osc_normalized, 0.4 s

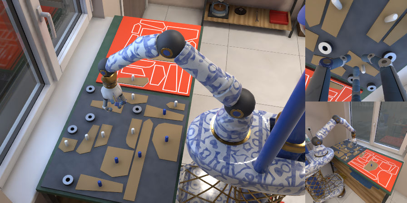R 582 -72 77, -2 0 -100, 100 5 -2, 30, tips 0 -23 146, 20 12 146, -20 12 146. Base. Camera 220 767 1233, 13 -61 -78, -98 -21 0

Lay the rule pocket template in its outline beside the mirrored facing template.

[0.076, 0.593, 0.001, -0.005, -0.015, -0.612, 0.57, 0.000, 0.000, 0.000, 0.000, 0.000, 0.000, 0.000, 0.000, 0.000, 0.000, 0.000, 0.000]
